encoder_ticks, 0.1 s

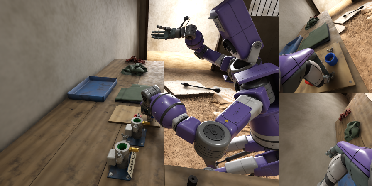R joints 130 53 -58 120 -147 85 -6, 609 -202 453, 89 44 15, 46 -80 -39, 96, tips 15 -12 123, 21 106 124, 4 106 125, -13 107 122. L joints 92 59 -56 104 91 -66 -25, 522 186 31, 0 0 -100, -46 89 0, 0, tips 15 -38 124, 17 -51 125, 6 -44 70, -10 -40 62. Torso joints 302. Base. Camera 343 879 520, 29 -86 -43, -94 -33 3
3523,2652,1385,3410,374,3020,1981,96,15,-12,123,21,106,124,4,106,125,-13,107,122,3099,2715,1412,3236,3083,1302,1760,0,15,-38,124,17,-51,125,6,-44,70,-10,-40,62,302,0,0,2048

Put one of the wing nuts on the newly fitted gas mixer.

3523,2652,1385,3410,374,3020,1981,96,15,-12,123,21,106,124,4,106,125,-13,107,122,3099,2716,1412,3236,3084,1301,1761,0,16,-49,119,19,-39,120,6,-44,67,-10,-40,59,302,0,0,2048
